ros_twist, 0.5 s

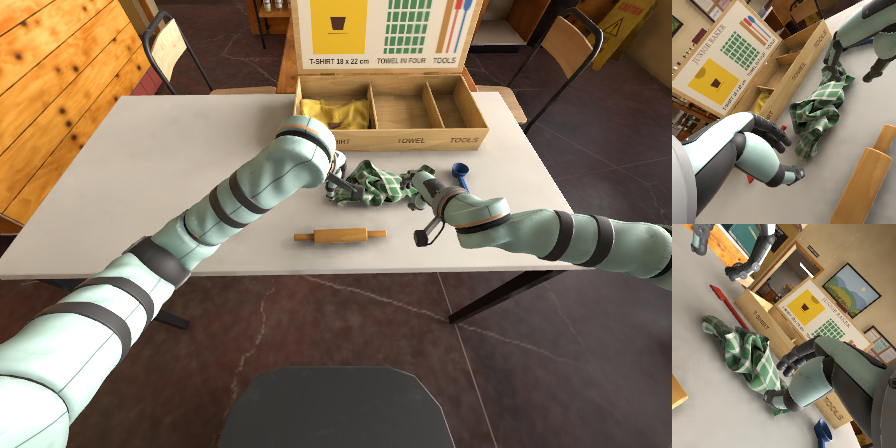R 531 -162 836, 38 12 -92, 88 26 40, 30, tips 13 18 104, 18 61 106, 3 61 105. L 518 0 879, 1 -1 -100, -96 28 -1, 30, tips 13 -18 105, 18 -60 105, 3 -60 105. Base. Head 0 46. Camera 180 -1 1280, 53 0 -85, 0 -100 0

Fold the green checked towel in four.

right_twist: {linear: {x: 0.010, y: 0.016, z: -0.011}, angular: {x: 0.03, y: -0.15, z: 0.03}}
right_gripper: {position: 0.031}
right_thumb: {thumb_x: 0.000, thumb_y: 0.000, thumb_z: 0.000}
right_index: {index_x: 0.000, index_y: 0.000, index_z: 0.000}
right_middle: {middle_x: 0.000, middle_y: 0.000, middle_z: 0.000}
left_twist: {linear: {x: 0.009, y: 0.009, z: -0.003}, angular: {x: -0.01, y: -0.07, z: -0.02}}
left_gripper: {position: 0.030}
left_thumb: {thumb_x: 0.000, thumb_y: 0.000, thumb_z: 0.000}
left_index: {index_x: 0.000, index_y: 0.000, index_z: 0.000}
left_middle: {middle_x: 0.000, middle_y: 0.000, middle_z: 0.000}
cmd_vel: {linear: {x: 0.000, y: 0.000}, angular: {z: 0.000}}
head: {pan: 0.00, tilt: 0.00}
